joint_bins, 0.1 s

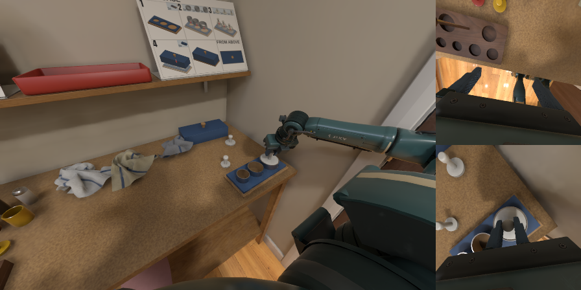R joints 97 97 -104 114 -112 66 -132, 406 -504 123, 39 -18 -90, -43 -90 -1, 23. L joints 124 69 -108 113 107 -98 44, 388 319 258, 0 0 -100, 0 -100 0, 110. Torso joints 336. Base. Head -32 36. Camera 104 -46 520, 69 -43 -58, -52 -85 0

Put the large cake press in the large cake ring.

126 128 127 127 127 125 129 46 128 128 128 128 128 128 128 255 128 128 128 128 128 128
